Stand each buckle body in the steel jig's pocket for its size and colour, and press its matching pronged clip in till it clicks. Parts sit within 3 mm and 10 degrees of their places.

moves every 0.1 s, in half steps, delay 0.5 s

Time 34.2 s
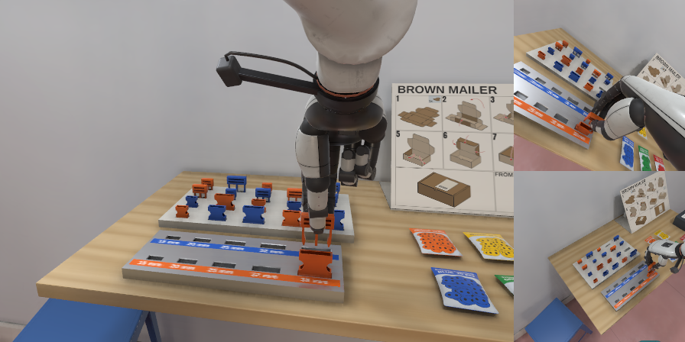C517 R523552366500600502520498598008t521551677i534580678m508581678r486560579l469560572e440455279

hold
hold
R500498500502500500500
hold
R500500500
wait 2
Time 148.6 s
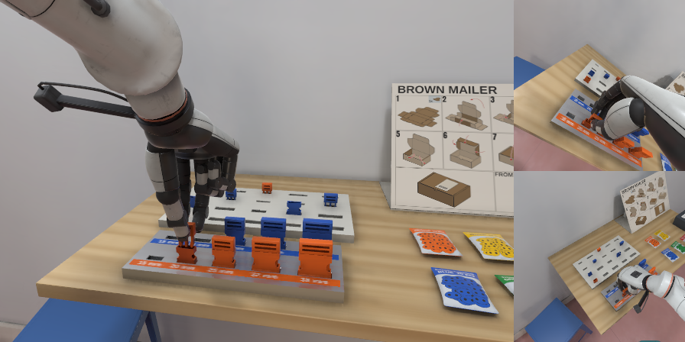C517 R475559372500600503519497598006t522552676i534580678m509579678r486560580l469559572e419453262

R500506500t501520493i498490496m500491496l501500501
R500512500t502529489i497486495m499486494
R500514500t503530488i497486494
R500512498m499486493r500501499
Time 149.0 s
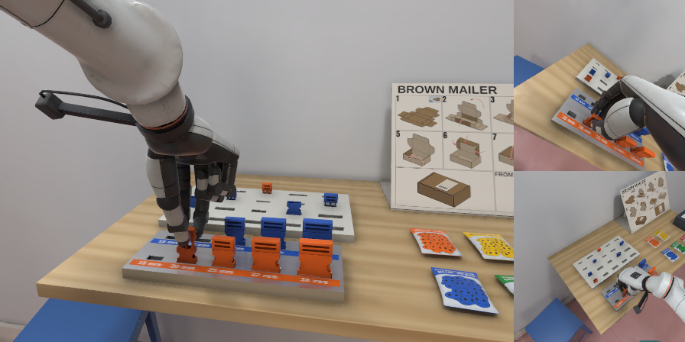C517 R475561372500600503519497598006t522552676i534580678m509579678r486560580l469559572e419453262

R500514498
R500516500i497486495l500500499
R500520498
R498524498
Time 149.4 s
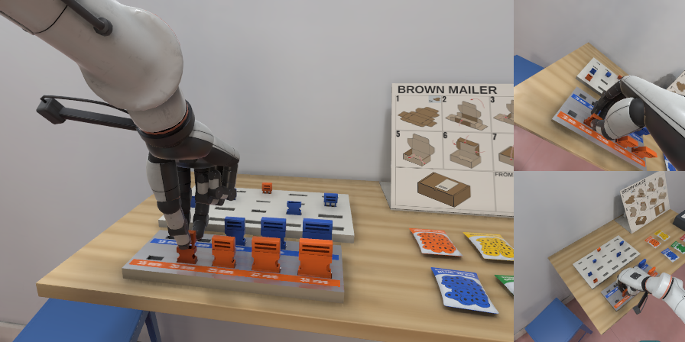C517 R475563372500600503519497598005t521553676i534579678m508579678r486560580l469559573e420453263

R500524498
hold
hold
R498514498t502522492i498489496m499489495
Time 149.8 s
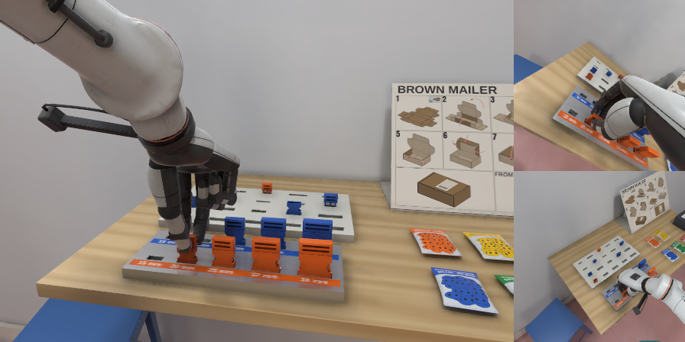C517 R475564372500600504519496598005t521553676i534580677m509579677r486561579l469559572e420453264

R498506498t501508498i499496499m500496499
R500504498t500499500i500501500m500501500
R500502498t500499500i500501500m500501500
R500500500t500499500i500502500m500502500
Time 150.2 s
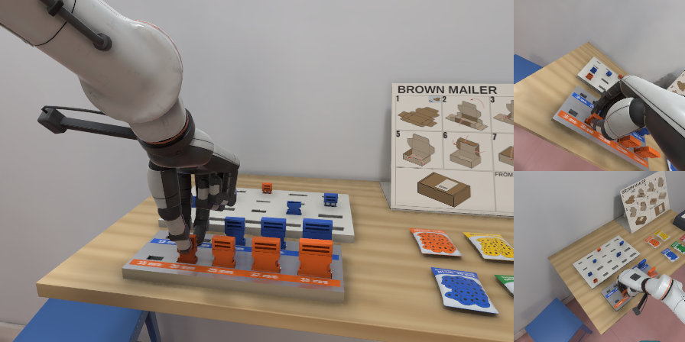C517 R475564372500600504519496598004t521554676i534580678m509579677r486561579l469559572e420453264

R500496500t500499500i500502500m500502500
R500484500t500495500i500506500m500507500r500499502l500499502
R500466500t500493500i500506500
R506448506t500495500m500505500r500497509l501497507
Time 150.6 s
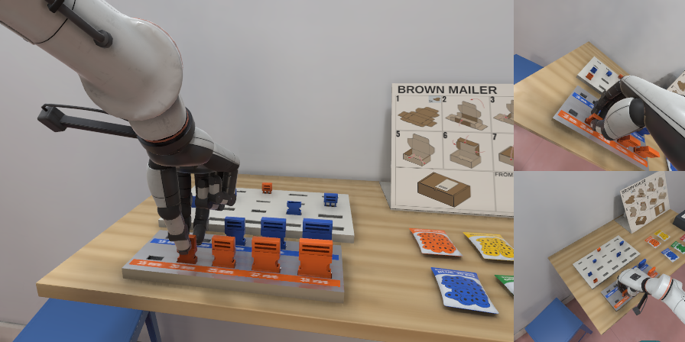C517 R475564372500600503519497598009t521551676i534581678m509581678r486561579l469559572e420453263

R513440513r500498506l501499504
R530446530l501498508
R545462545r500500503l501499506
R558484560
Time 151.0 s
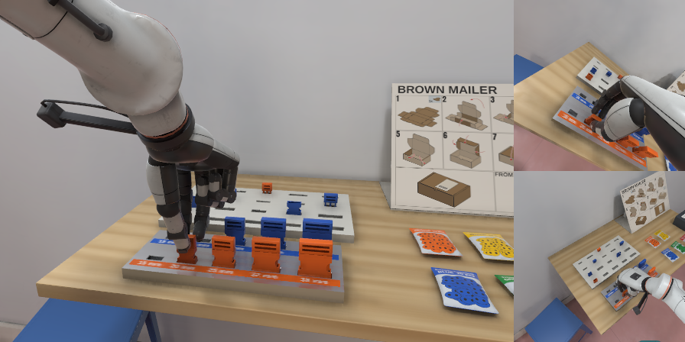C517 R475561372500600504519497598019t521547676i534587678m509587678r486560581l468558573e419453262

R568500568r500500503l501500502
R572512573r500500503l501500501
R572516573r500500503
R570516570r500500503
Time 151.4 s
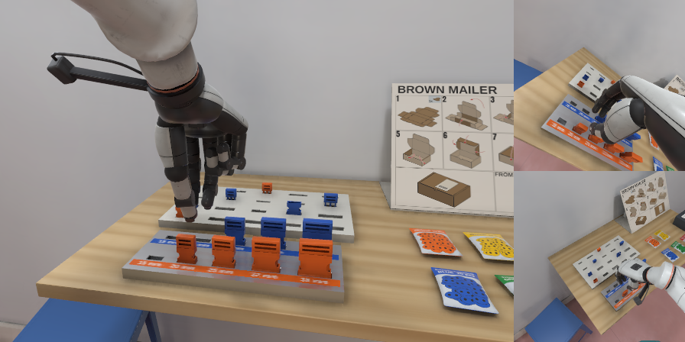C517 R481550378500600503519497598023t521544676i534588678m509589678r486558588l469556582e421453265

R570516570r500499502
R570518570
R568518570
R564522566
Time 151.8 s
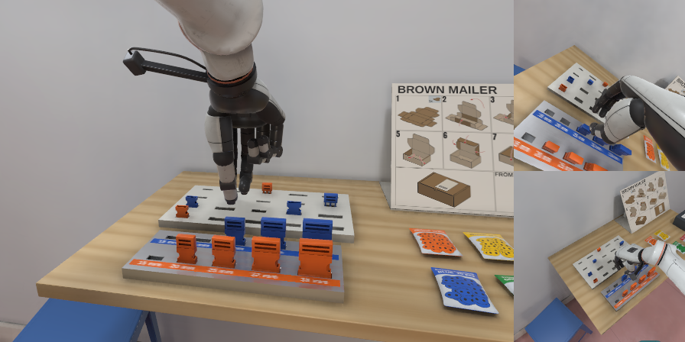C517 R496551393499600502518498598023t521544676i534588678m509589678r486558592l470555584e435454283

R557526558
R540528540504502496500
R521526521
R507516508
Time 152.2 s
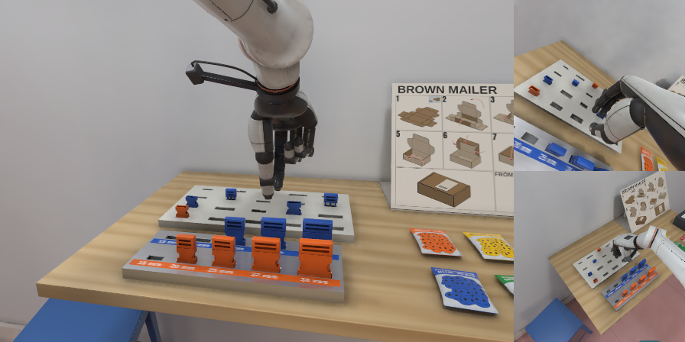C517 R512555409499600502518499598023t521544676i534588678m509589678r486557594l470555584e449461299

R502506502
R498500500
R498500498
hold
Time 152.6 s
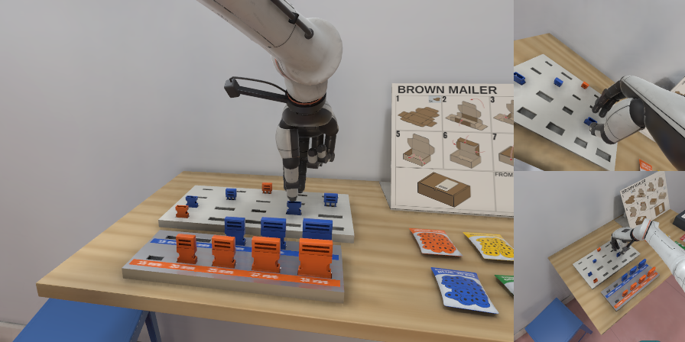C517 R521561418500600502519498598023t521544676i534588678m509589678r486557594l470555584e457468308

hold
hold
hold
hold
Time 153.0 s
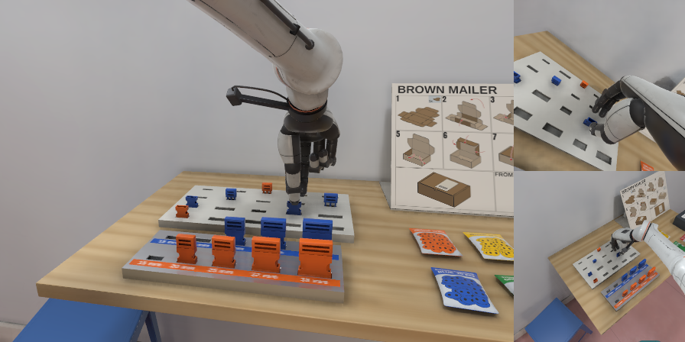C517 R522563419500600503519497598023t521544676i534588678m509589678r486557594l470555584e457469308

R496496498
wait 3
R498506496
R496516496
R496520498
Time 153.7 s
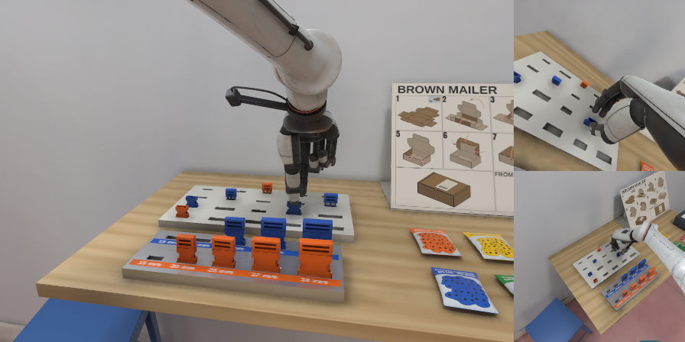C517 R521562418501600503519497598023t521544676i534588678m509589678r486557594l470555584e457468308

R498516500t500502500i500498500m500498500
R498512498t500504500i500495500m500495500
R498508498t500504500
Rt500504500i500495500m500495500
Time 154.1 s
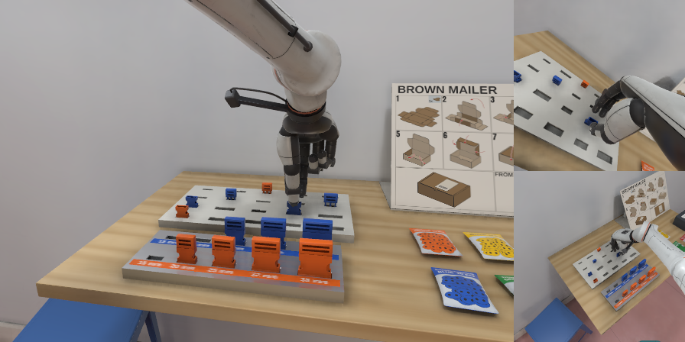C517 R521564418500600503519497598023t521544676i534588678m509589678r486557594l470555584e457468308

R500500498t500504500i500495500m500495500
Ri500495500m500495500
Rt500504500i500495500m500495500
Rt500502499i499499499m500499499
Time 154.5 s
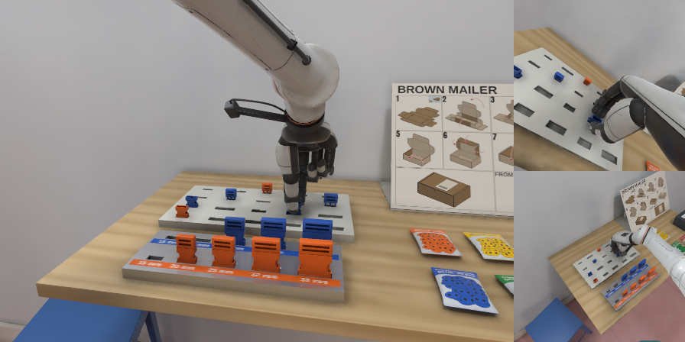C517 R521568418500600503519497598015t521548676i534584678m509585678r486557594l470555584e457469309

R498498498t500507498i499498499m500498499r500501498l500500498
Rt501512496i499496498m499496497r500500496l500500496
Rt501512496i499495498r500500496l501501496
R498494498t501512497i499493498m499494498r500500496l501501496
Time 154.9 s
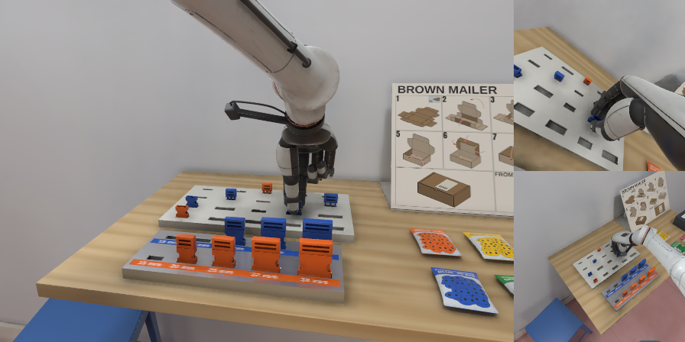C517 R521568418501600503519497598008t522550677i534579678m509580678r486557594l470555584e457469309

R498484498t501511497m500494498r500500496l501501496
R496472496r499500496
R483462487r499501496l500501497
R464460474r500501496l500501497
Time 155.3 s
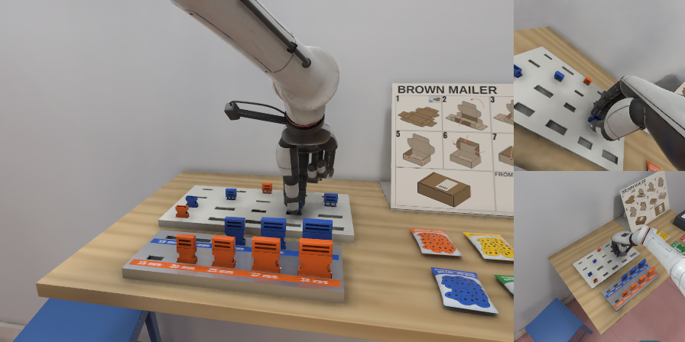C517 R521568418501600503519497598006t521552676i534580678m509580677r486557590l470556581e457469309

R440464460
R425470449r500501497l500501497
R419476443
R417480441r499502498l500501498
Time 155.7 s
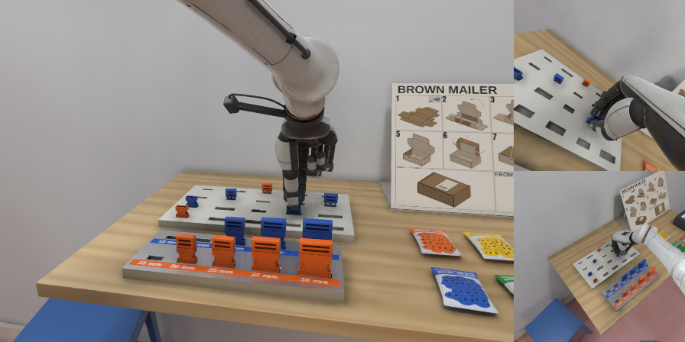C517 R519563417501600504519496598006t521552676i534579678m509580678r486557585l470557577e455467307

R415484441500500502500
R417488443
R419498443r500502499
R425510447
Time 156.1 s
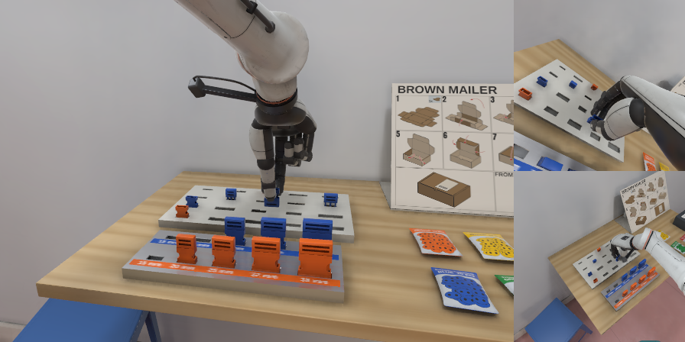C517 R505557407501600504519495598006t521552676i534579678m509580678r486558581l469559573e444459295

R442524460
R465534476
R483534487
R492526494
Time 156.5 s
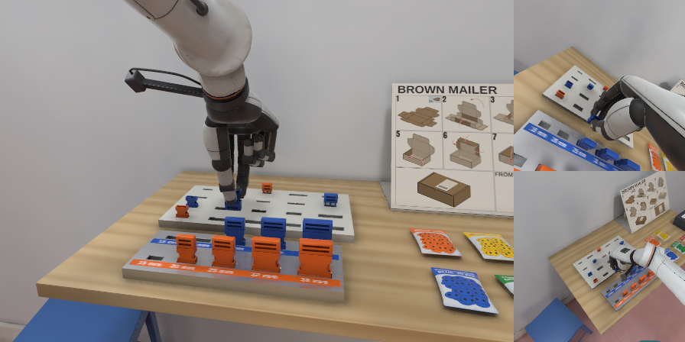C517 R487555395501600505520494598006t521552676i534579678m509580678r486560580l469559572e431454280

R498516498
R500508500
R500502500
R500500498
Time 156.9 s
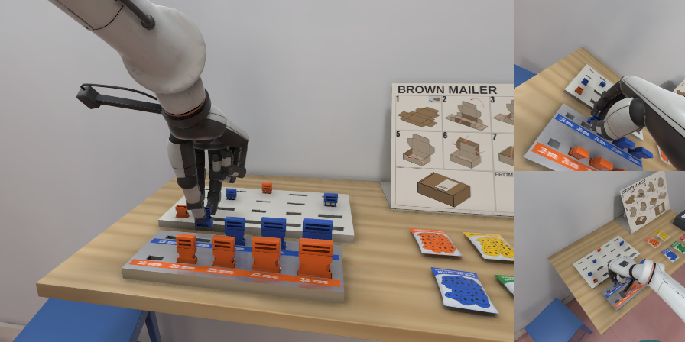C517 R478561389501600505520495598006t521552676i534579678m509580678r486561580l469559572e428453274

R500500498
hold
hold
hold
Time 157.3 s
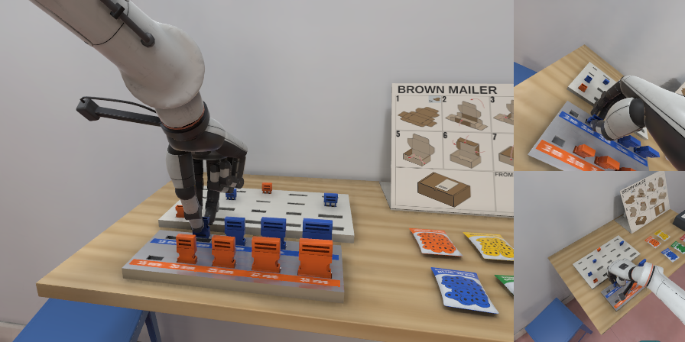C517 R477564389500600504519496598006t521552676i534579678m509580678r486561580l469559572e428453276

hold
R502500500
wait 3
R500500500
R500504500
R500508500
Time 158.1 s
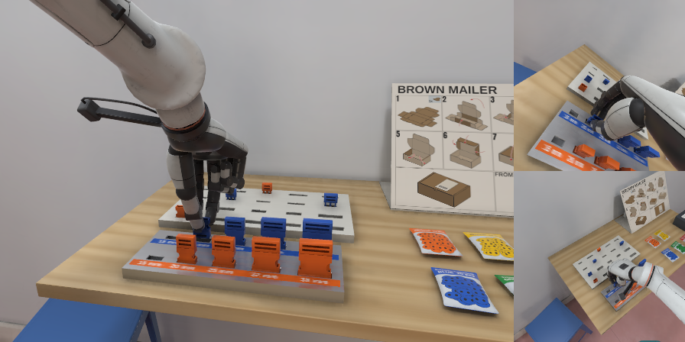C517 R478564389500600504519496598006t521552676i534579678m509580678r486561580l469559572e429453276

R500508498
R500506498
R500508498
R500510498
R500512498
R500510500
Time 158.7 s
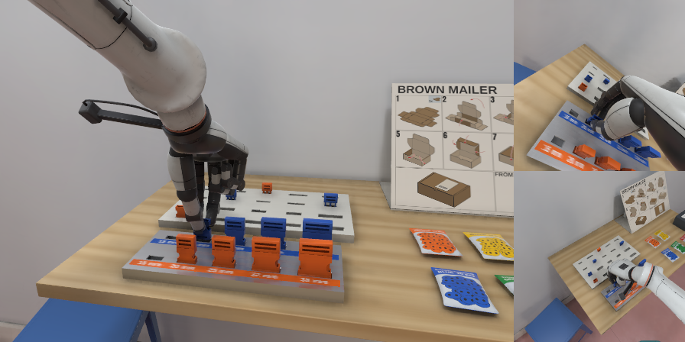C517 R478565390500600504520496598006t521552676i534579678m509580678r486561580l469559572e429453277

R500504500
hold
hold
Rt501509497i499496498m499496498
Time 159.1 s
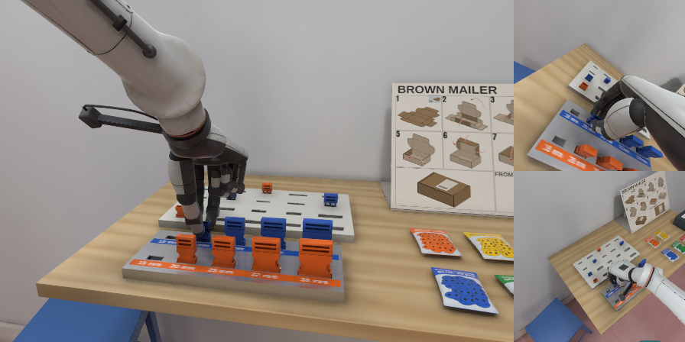C517 R478567389500600504519496598006t522552676i534579678m509579678r486561580l469559572e430453278

R500498498t500503499i500499499m500499499
Rt500499500i500501500m500501500
Rt500499500i500501500m500501500
R500496500t500498500i500502500m500502500
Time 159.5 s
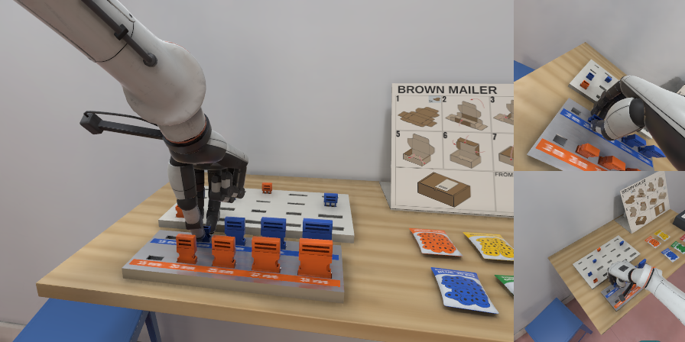C517 R478568389500600504519496598006t522552676i534579678m509579678r486561580l469559572e430453278

R500494500t500498500i500502500m500502500
R500480500t500494500i500507500m500506500r500499502l500499502
R502464500t500495500i500507500m500507500r500500505
R514446507t500497500m500505500r500499506l500499506
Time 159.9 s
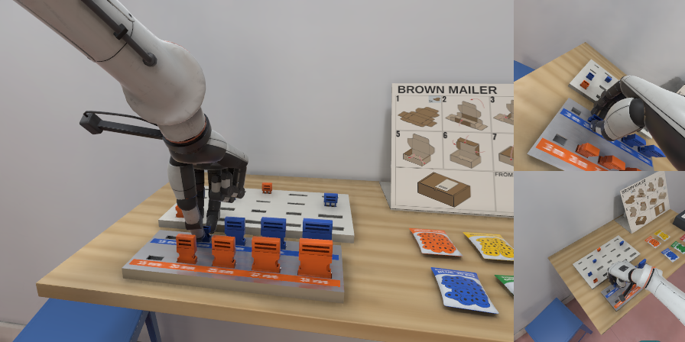C517 R478568389500600504519496598009t522550676i534580678m509581678r486561580l469559572e430453278

R527440516i499502500r500499504l502496506
R552448531r500496506l501498507
R573466545r500498507l501499506
R587486553r500499506
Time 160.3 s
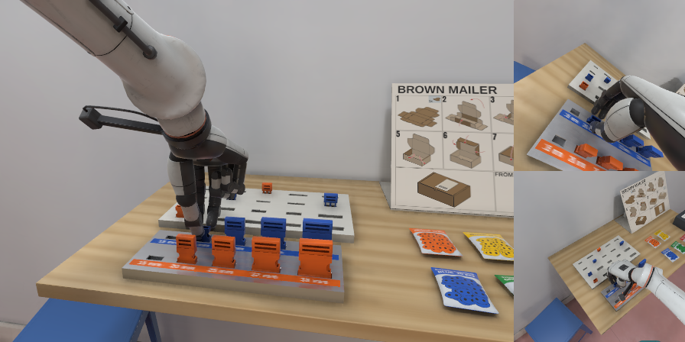C517 R478564390500600505519495598020t521545676i534587678m509587678r486560582l469558574e429453276

R591498556r500500503
R591504556r500500502l500500501
R591504558
R593504558502500498500
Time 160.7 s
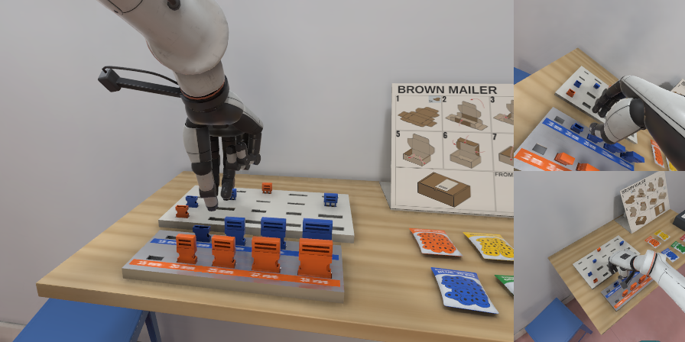C517 R489553396500600504519496598023t521544676i533589678m509589678r486557590l470555582e433454281

R593504558
R593504556
R589506556502500498500
R587512553
